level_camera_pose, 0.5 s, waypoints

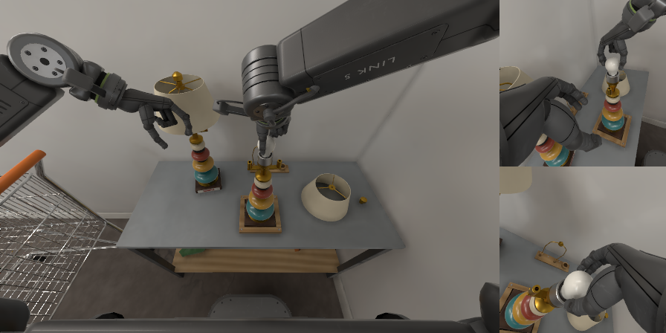R 41 270 322, 0 100 -1, 30 1 95, 43, tips 13 11 105, 20 66 105, 5 66 106, -8 34 53, -18 33 48. L -164 232 297, 36 88 -32, -67 1 -75, 47, tips 12 -9 105, 20 -69 105, 5 -69 105, -8 -34 55, -18 -32 50. Base. Head 0 48. Camera 657, 0 74 67, 100 0 0
R510568330500600499530501595043t500500500i500500500m500500500r500500500l500500500 L459558324536588468433501425047t500500500i500500500m500500500r500500500l500500500 B500500500 E500500

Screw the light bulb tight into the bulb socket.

R511567330499600500435500576045t499499500i500502500m500501500r500500502l500500501 Li500501500l501500500
